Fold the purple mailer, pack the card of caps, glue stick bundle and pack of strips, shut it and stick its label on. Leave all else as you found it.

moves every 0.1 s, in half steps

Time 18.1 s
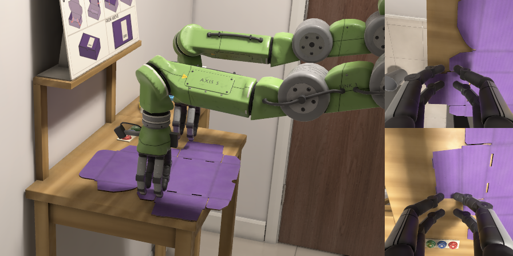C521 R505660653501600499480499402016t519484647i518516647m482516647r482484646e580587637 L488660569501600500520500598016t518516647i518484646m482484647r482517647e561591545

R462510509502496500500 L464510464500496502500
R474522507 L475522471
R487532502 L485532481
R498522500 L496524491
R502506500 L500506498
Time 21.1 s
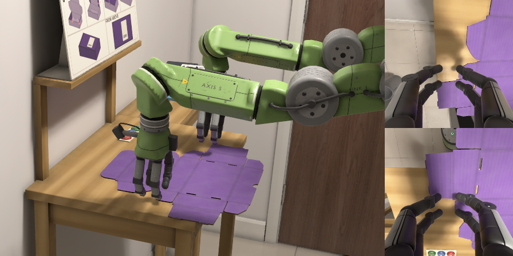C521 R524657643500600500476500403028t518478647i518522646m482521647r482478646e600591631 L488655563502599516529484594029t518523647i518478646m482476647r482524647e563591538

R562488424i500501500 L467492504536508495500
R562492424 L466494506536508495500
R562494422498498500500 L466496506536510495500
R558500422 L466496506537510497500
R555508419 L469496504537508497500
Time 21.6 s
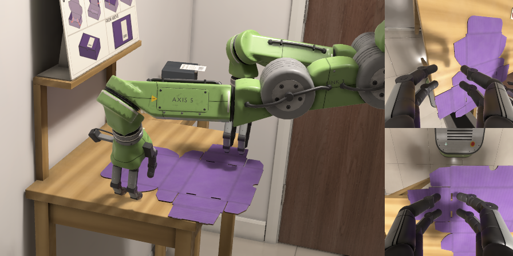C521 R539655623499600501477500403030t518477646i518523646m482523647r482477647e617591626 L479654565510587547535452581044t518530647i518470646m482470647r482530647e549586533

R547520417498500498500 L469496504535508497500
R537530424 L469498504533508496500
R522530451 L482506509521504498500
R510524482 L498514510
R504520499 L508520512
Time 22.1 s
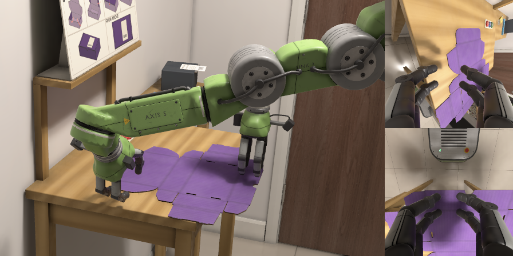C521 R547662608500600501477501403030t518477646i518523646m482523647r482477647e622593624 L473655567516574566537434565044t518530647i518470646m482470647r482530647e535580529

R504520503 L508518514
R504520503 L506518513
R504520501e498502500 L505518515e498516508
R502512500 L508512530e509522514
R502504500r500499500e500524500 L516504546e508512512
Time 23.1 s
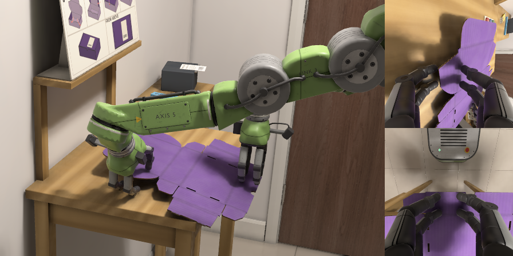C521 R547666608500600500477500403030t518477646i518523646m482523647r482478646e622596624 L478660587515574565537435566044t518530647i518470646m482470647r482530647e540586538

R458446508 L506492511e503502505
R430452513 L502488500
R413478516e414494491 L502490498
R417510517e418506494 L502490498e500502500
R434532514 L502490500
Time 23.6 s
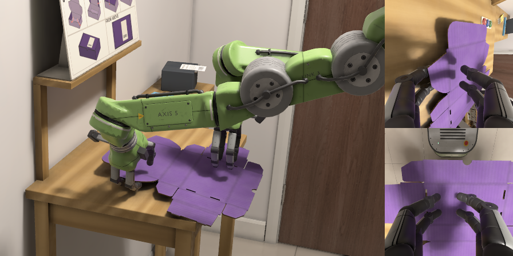C521 R529660611501600500477500403030t518477646i518523646m482523647r482477647e605593622 L478658588515574565537435566044t518530647i518470646m482470647r482530647e542588538

R466526508 L502490500
R491510502
R504502501
hold
hold
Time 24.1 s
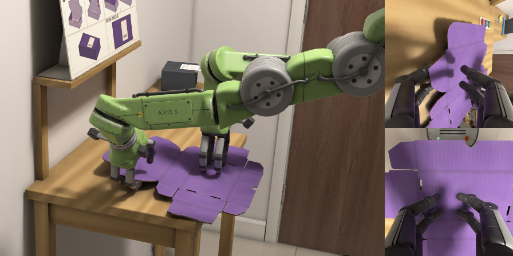C521 R524663612500600500477500403030t518477646i518523646m482522646r482477646e600594622 L478657588515574565537435566044t518530647i518470646m482470647r482530647e542587538

hold
hold
L504496501
Rm500501500
hold
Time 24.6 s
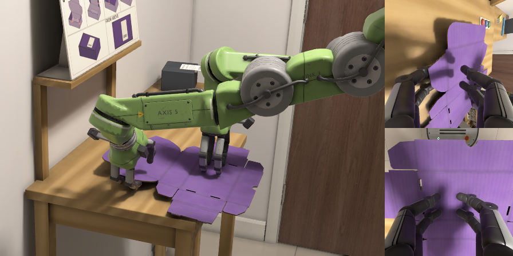C521 R524663612500600500477500403030t518477646i518523646m482522646r482477646e600594622 L478657588515574565537435566044t518530647i518470646m482469647r482530647e542587538

hold
R502508500m500501501 L504502501501506504500m500502499
R502514500 L506506503502510509500
R504518501m500502501 L506508503502510509500
R504518501m500502501 L506506501502510509500
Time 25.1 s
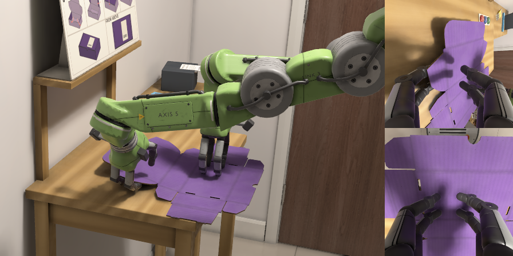C521 R524664612500600500477500403030t518477646i518523646m482522646r482477646e600595622 L479658588516574565544435563045t518530647i518469646m482469646r482530647e542588538

R504518501r500500501 L509494498503516515500m500502500
L513482496504524521500i500502500
L513476494506528524500
Rt500500501i500501501m500503501 L513476494506528524500
L515476495506526522500i500504500
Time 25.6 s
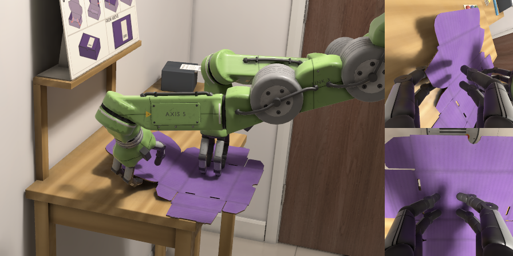C521 R524664612499600500477500403030t518477646i518523646m482522646r482477646e600595622 L482654587515574565567444549046t518530647i518467647m482470647r482530647e547591537

L516478493506524522500
L518478493506524522500i500505500
L518478493504524519500i500506500
Rm500503501 L518478493505524517500i500507499
Rt500499501m500504502 L520480494505522517500i500507499
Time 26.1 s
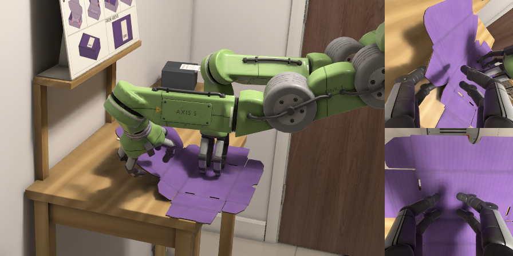C521 R524664612500600500477500403029t519478647i518523646m482522646r482477646e600595622 L486648585515574565585457530046t518530647i518468647m482470647r482530647e553594536

L522482494505520517500i500507499
L520482494503520517500i500507499
Ri500501501r500500501 L520484492503520515500i500507499
L522484492504518513500
Rt500498500 L522486492504518513500i500506498
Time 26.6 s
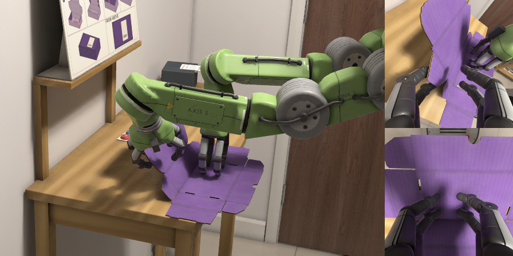C521 R524664612500600500477500403029t519478647i518523646m482522647r482477647e600595622 L491644582515574565595470513044t518530647i518470647m482470647r482530647e559596535

Ri500501501 L522486492503518515500
L524488492504518513500
Rm500505501 L524490492504516513500m500499500
L524490492504516513500
L526490491504518513500i500503500
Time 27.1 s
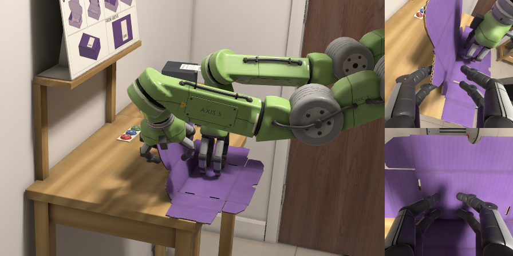C521 R524664612499600500477500403030t519477647i518523646m482522647r482477647e600595622 L498641580515574565599483497042t518530647i518472646m482470646r482530647e565599534

L535490486505522517500
L540492485504524519500
L517496495503510507500i500503500
Ri500502501m500505501 L488500508500494492500
L471504513497486485500
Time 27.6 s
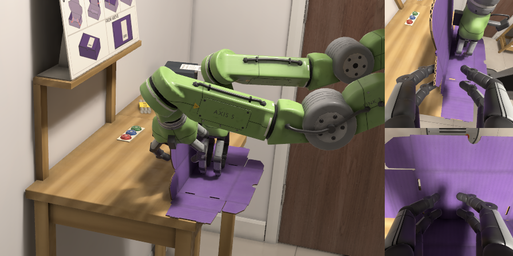C521 R524664612499600500477500403030t519477647i518523646m482523647r482477647e600595622 L502639578515574565599492486042t518530647i518471647m482470646r482530647e569600533

Ri500502502m500504502 L469506514495482485500i500502499
L469508514495480483500
Rt499499501 L469512514495480483500
L469516514495478483500i500501500
Rt499500500i500503501r500501501 L469516512495476483500
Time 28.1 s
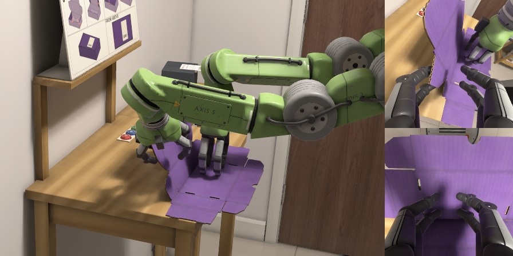C521 R524664612499600500477500403030t518476647i518522647m482523647r482477647e600595622 L494642581516574565597476504042t518530647i518472646m482470646r482530647e561596534

Rm500504501 L471518513494476480500i500500501
L473522513494474478500
L473522513494472478500
Rt501500500 L473522511494474480500i500500499
Ri500503501 L482514509496484487500
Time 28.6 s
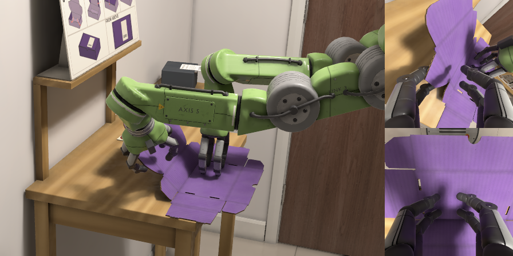C521 R524664612499600500477500403030t518477647i518523647m482524647r482477647e600595622 L487647584516574565587458526043t518530647i518471647m482470646r482530647e553593536

Rr500500501 Li500499500e498506500
hold
Rm500503501
hold
L500500500
hold
L498502500
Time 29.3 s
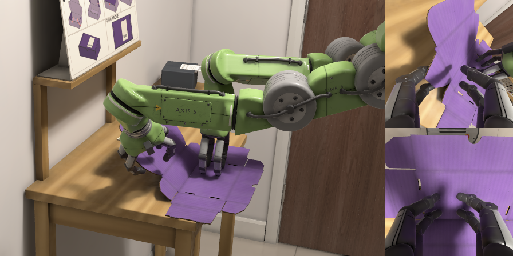C521 R524664612499600500477500403030t519477647i518523647m482524647r482477647e600595622 L486648585516574565585457529044t518530647i518470647m482470646r482530647e552593536

Rt500501500
Rm500502500
hold
hold
R508506500500504498500
R511490504498508498500t500503500i500499500m500499500r500503500
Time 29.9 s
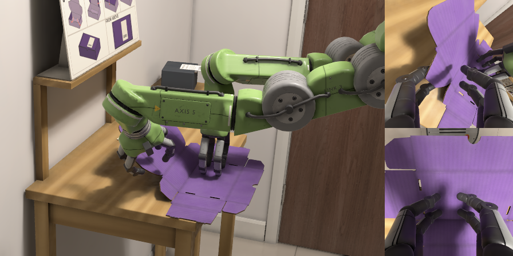C521 R524664613500600500475500403030t519478647i518524647m482525647r482478647e600595622 L485649585516574565585456529044t518530647i518470647m482470646r482530647e552593536

R516470534t500505500i500495500m500495500r500506500 L502498500
R520454567t500505500
R526464589t500505500i500494500m500495500r500506500
R528482599t500505500i500495500m500495500r500506500
R524494605t500505500i500495500m500495500r500506500
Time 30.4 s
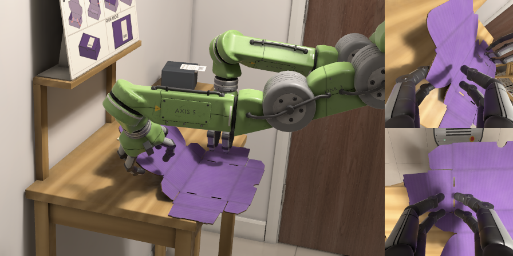C521 R529657633500600499473499404015t519486647i518517647m482518647r482486647e606593627 L486648585516574565585457529044t518530647i518470647m482470646r482530647e552593536

R521502602502502500500t500505500i500494500m500495500r500506500
R518528585t500505500i500494500m500495500r500506500
R516548566t500505500i500494500m500495500r500506500
R511544537t500505500i500494500m500495500r500506500
R506532511t500505500i500494500m500495500
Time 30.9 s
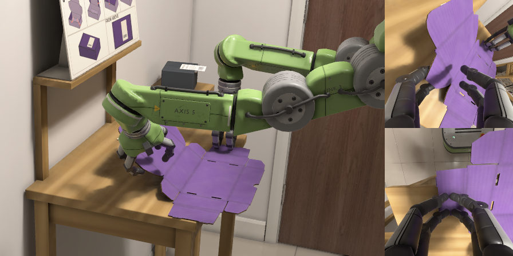C521 R532664651500600499473499404000t519493647i518508647m482511647r482495647e608596632 L485648585516574565585457529044t518530647i518470647m482470646r482530647e552593536

R502528500i500495500m500495500r500502500
R505536497m500495500
R504540499m500494500
R504540499t500506497i500492496m500491496r500508496
Rt500517492i500477488m500477488r500523487
